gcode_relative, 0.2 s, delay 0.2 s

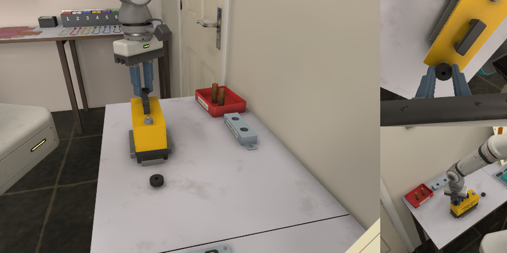R 361 281 940, 0 0 -100, -47 -88 0, 25. Base. Camera 605 -312 1182, -18 86 -49, 98 20 -1

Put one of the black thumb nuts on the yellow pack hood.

G91 G1 X0.4 Y-0.2 Z-0.1 A-0.1 B-0.2 C-22.6 S0.0
